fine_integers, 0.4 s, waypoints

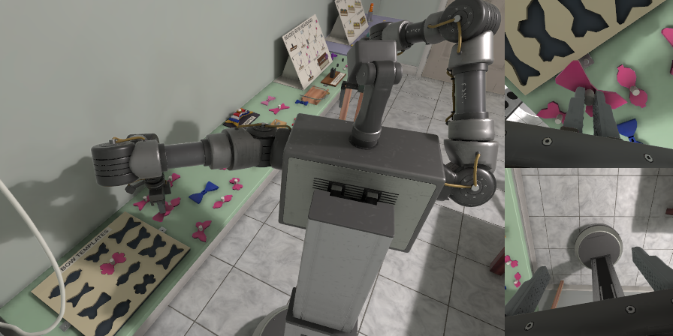R 456 11 1310, 0 0 -100, 0 -100 0, 110. L 45 622 1017, 0 -1 -100, 88 48 0, 13. Base. Camera -660 65 1953, 72 22 -66, 29 -96 0
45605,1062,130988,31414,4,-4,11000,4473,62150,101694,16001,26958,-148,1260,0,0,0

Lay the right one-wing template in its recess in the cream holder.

45649,1081,130968,31413,3,-1,11000,-2794,67811,100134,17841,25856,-56,0,-3,0,-1
